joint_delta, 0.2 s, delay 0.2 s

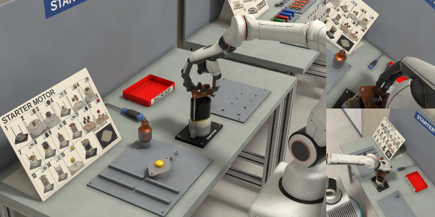R joints 20 -19 122 4 50 -42, 504 -88 198, 0 0 -100, 100 0 0, 70, tips 22 21 177, 34 111 178, 9 112 178, -14 59 80, -31 59 73. Torso joints 437. Base. Camera -232 1410 1109, 44 -74 -51, -86 -52 0

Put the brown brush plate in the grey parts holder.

R498493459468556506485t500510499i499494500m500494499r500501499l501500500 B500500500
